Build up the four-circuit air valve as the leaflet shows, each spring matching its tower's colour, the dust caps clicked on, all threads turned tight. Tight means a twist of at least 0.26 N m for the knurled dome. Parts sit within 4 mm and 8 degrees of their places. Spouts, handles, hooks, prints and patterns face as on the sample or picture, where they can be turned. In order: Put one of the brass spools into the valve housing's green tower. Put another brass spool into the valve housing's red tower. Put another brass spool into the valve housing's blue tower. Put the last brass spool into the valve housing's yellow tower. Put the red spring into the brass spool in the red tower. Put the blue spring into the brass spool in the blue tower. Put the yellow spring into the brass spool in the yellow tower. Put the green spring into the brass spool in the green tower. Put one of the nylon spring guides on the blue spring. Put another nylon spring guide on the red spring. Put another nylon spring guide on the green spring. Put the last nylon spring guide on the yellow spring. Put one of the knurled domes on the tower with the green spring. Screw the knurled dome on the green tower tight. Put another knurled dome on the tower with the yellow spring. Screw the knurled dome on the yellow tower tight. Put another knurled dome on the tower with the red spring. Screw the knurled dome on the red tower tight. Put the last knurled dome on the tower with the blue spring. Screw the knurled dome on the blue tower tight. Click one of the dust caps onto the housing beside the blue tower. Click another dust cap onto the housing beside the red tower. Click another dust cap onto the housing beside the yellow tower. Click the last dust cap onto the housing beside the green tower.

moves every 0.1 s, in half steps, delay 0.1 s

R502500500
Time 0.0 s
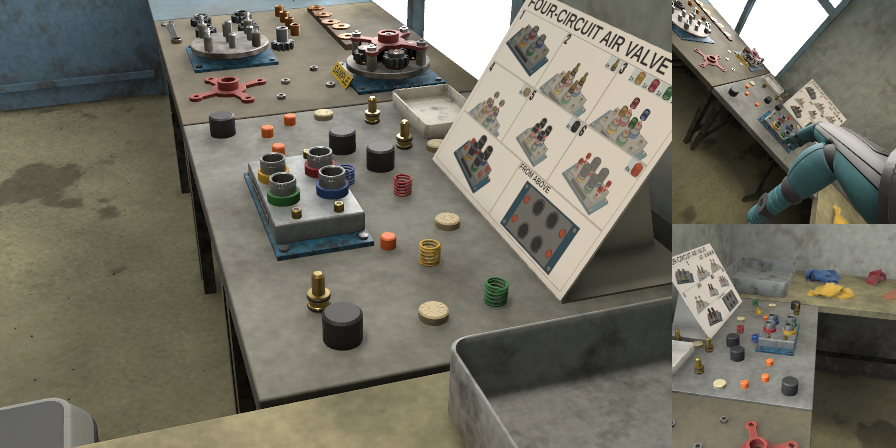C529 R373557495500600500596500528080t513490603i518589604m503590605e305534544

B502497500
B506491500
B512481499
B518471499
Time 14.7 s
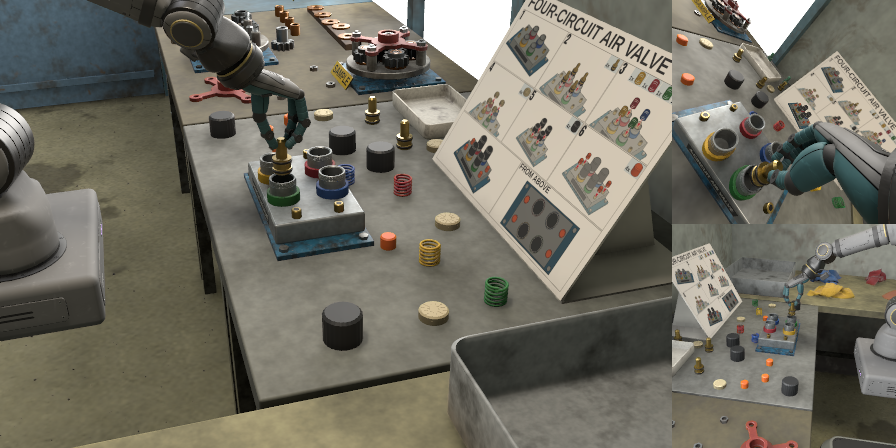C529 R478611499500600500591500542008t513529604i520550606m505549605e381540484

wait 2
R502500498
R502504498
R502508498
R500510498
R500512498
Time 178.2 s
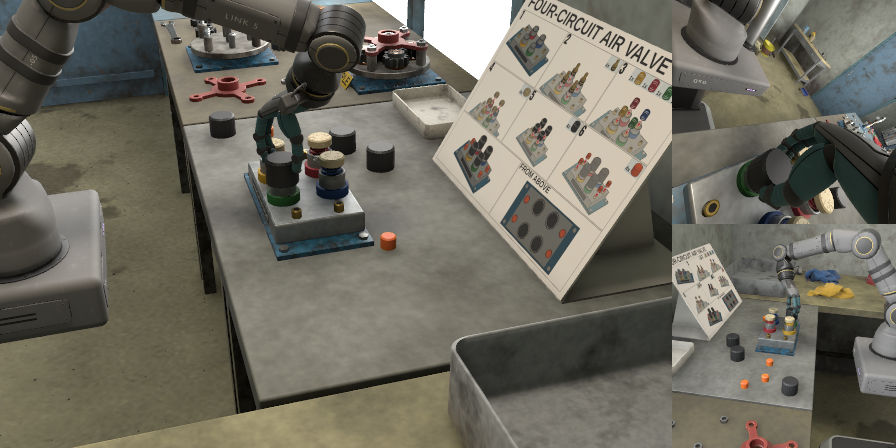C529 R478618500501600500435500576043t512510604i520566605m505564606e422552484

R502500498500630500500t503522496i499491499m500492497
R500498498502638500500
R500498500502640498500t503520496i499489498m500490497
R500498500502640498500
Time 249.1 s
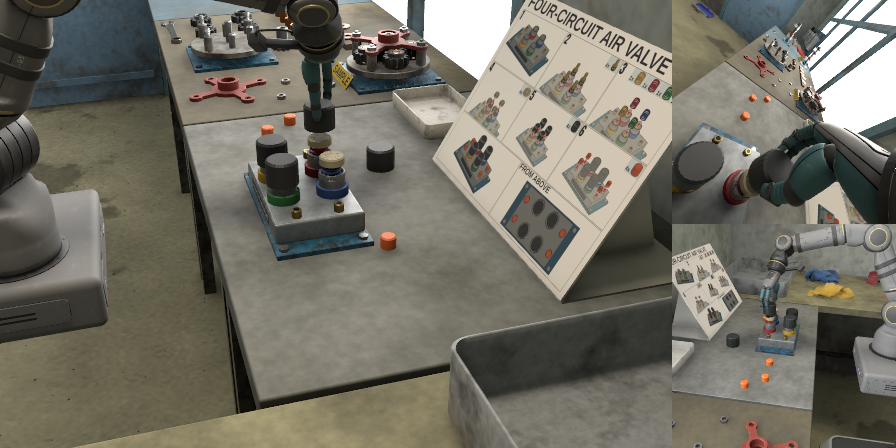C529 R491608522500600501511499599040t512513604i520566605m505565605e416548478

hold
hold
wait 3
R500502500
R500504500
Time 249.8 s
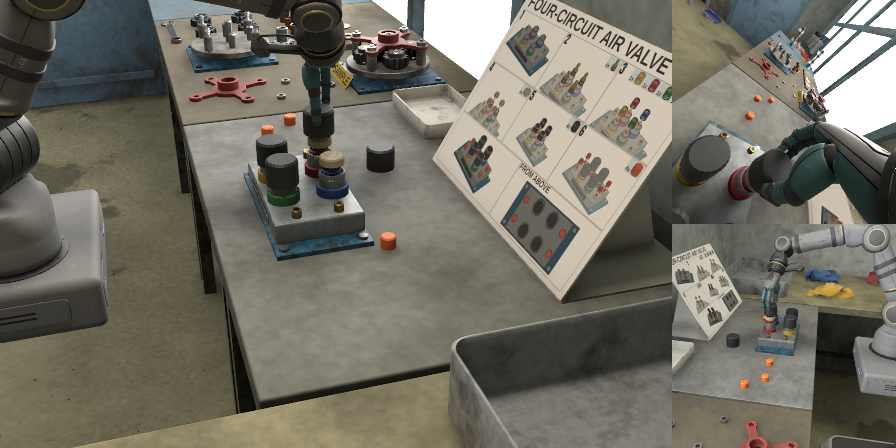C529 R491609521499600500509500600040t512513604i520566605m505565605e417548478

R498508500
R500510500
R500512498
R500514498
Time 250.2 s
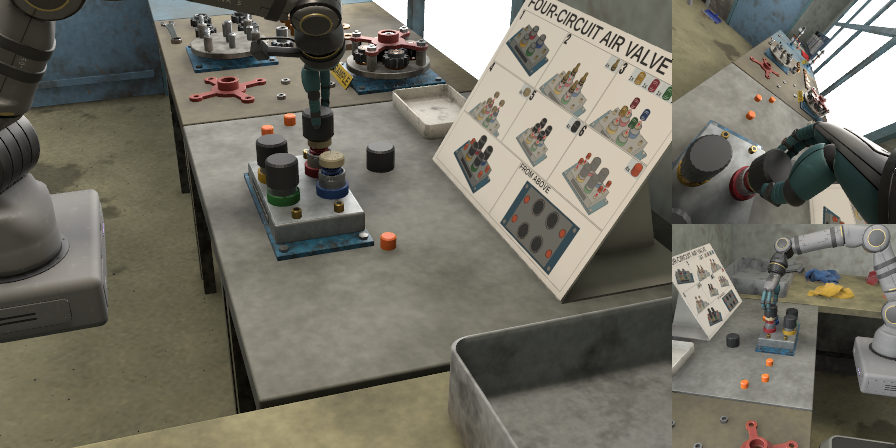C529 R490610521499600500509500600040t512513604i520566605m505565605e417549477

R500514498
R500514500
R500514500
R500514500
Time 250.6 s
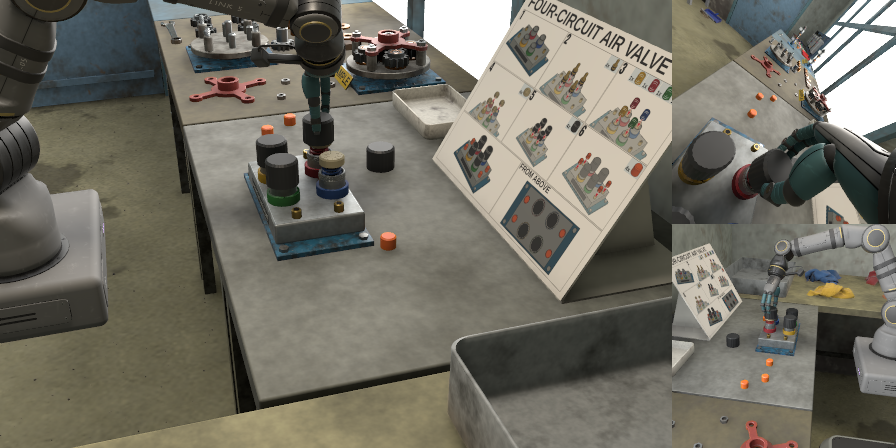C529 R490613521499600500509500600040t512513604i520566605m505565605e417549477

R500512500
R502512498
R500512498
R500514498
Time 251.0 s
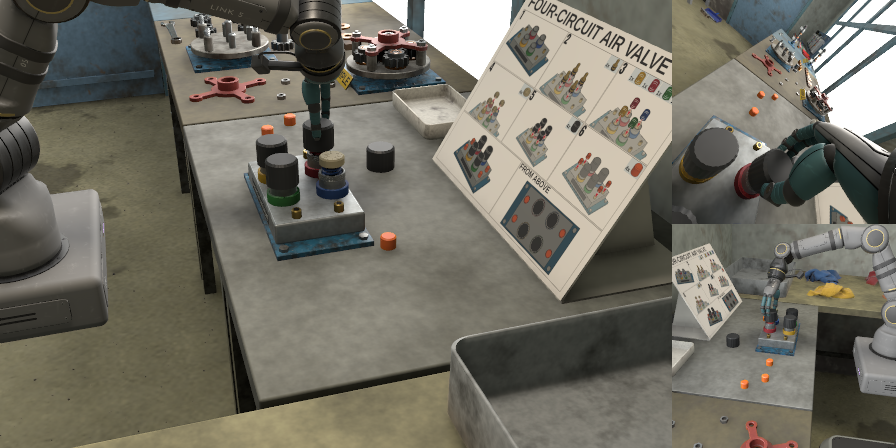C529 R490615521499600500509500600040t512513604i520566605m505565605e418549477

R500514500
R500514500
R502510500
hold
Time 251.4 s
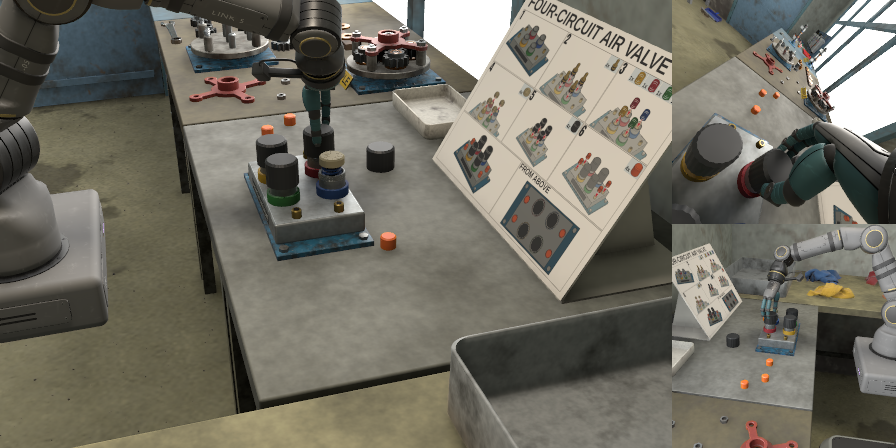C529 R490617521499600500509500600040t512513604i520566605m505565605e418550477

hold
R500506498500516500500t501517497i499492499m500492498
R500504500500536500500t501519496i499490498m500491498
R500504500498572500500t501520496
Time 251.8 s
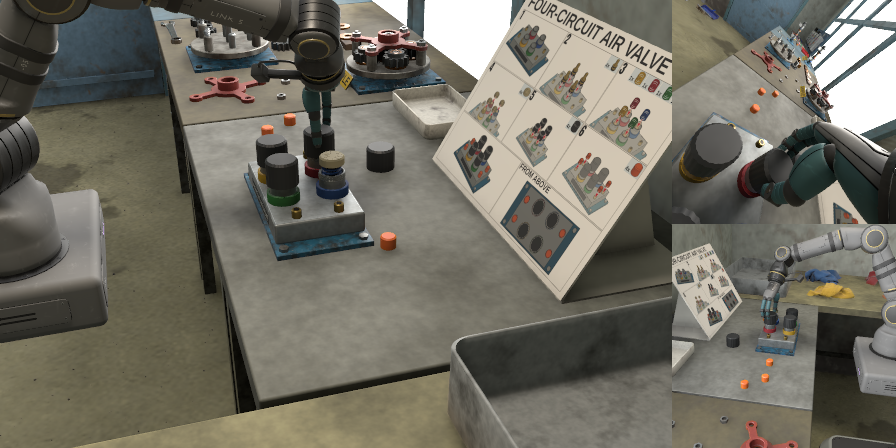C529 R491618521500600501513500599039t512513604i520566605m505565605e418549477

R500504500500602500500t502520496
R500504498500620500500t503520496i499491499
R500506498500624500500
R500506498500616500500
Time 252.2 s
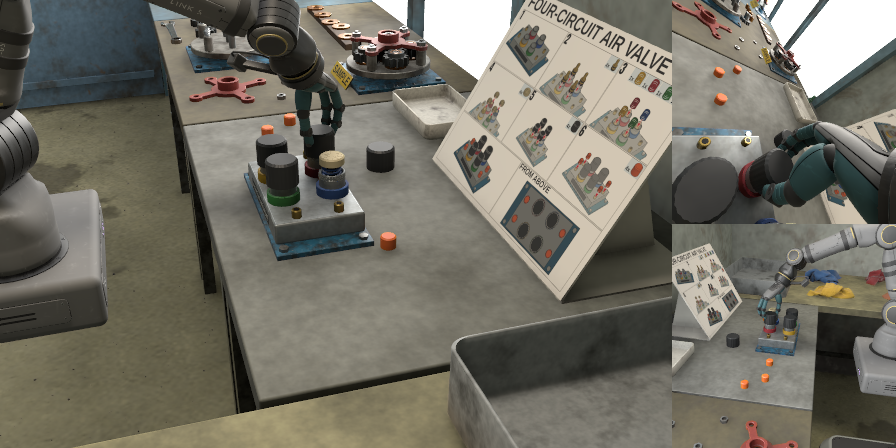C529 R490618521499600500564501577039t510514604i520565605m505565605e407544481

R500504498500604498500e455490534
R500504500502594498500
R500504500502590498500
R502504500500592500500t504519497m500490498
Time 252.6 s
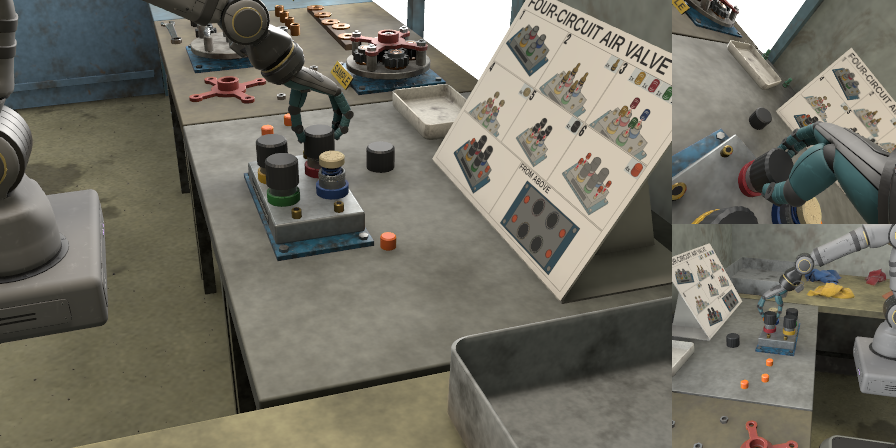C529 R490618521499600500596501527039t511514604i520566605m505566605e398541487

R502504498500596500500
R502504498498608498500
R502504498498622498500
R504504499498632498500
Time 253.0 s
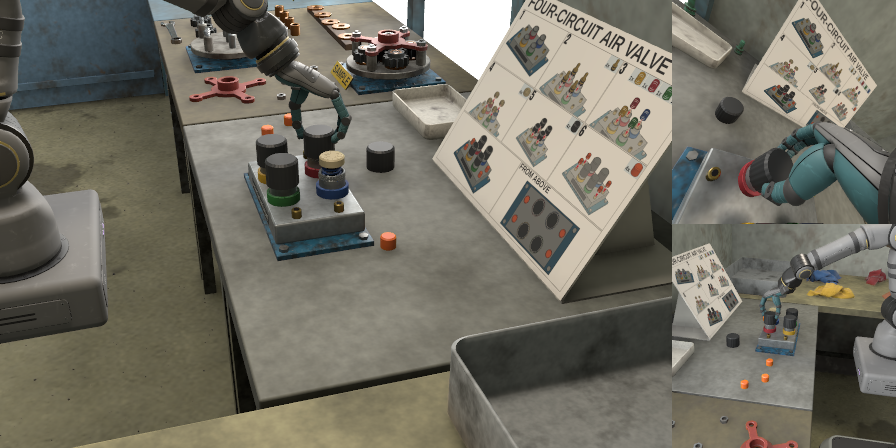C529 R490618521499600501595501470039t512514604i520566605m505566605e400542491

R504504499498636500500e566544578
R502504498498636500500
R502504500498636500500
R502504500498636500500
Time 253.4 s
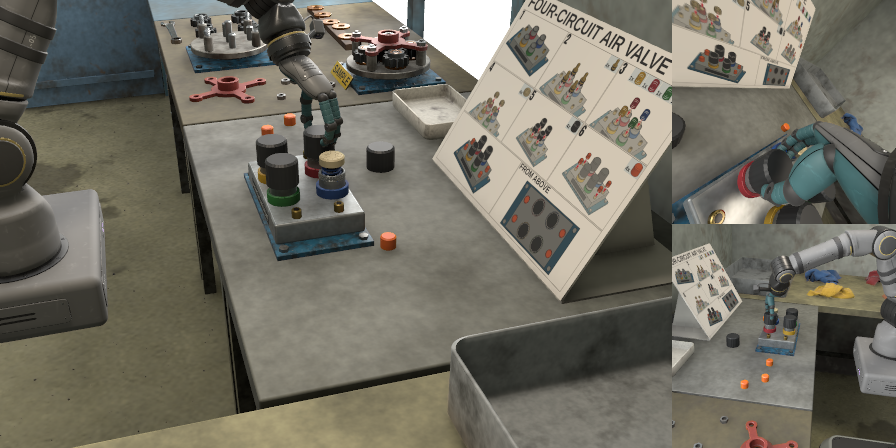C529 R491618521500600501547501412039t511513605i520565605m505565605e410548502

R502504500498632500500t505520496
R500504500498610502500
R500504498500582502500
R502504498500548500500
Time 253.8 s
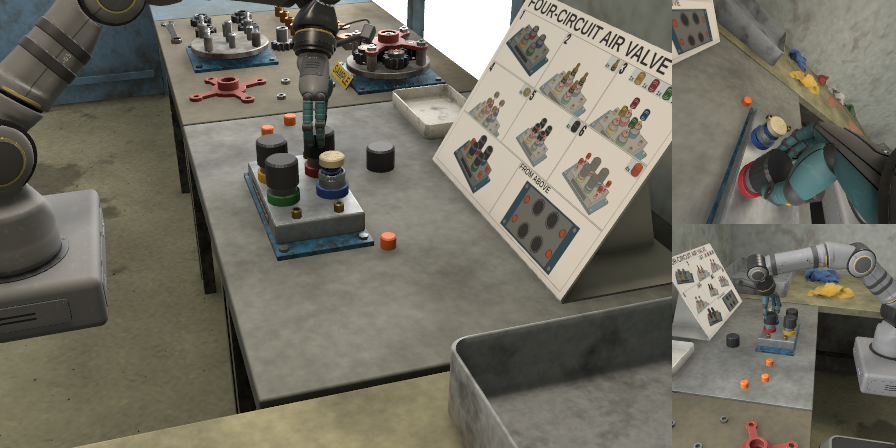C529 R491618521501600500477500403039t512513605i520565605m505565605e423561511

R502504498500524500500
hold
hold
hold
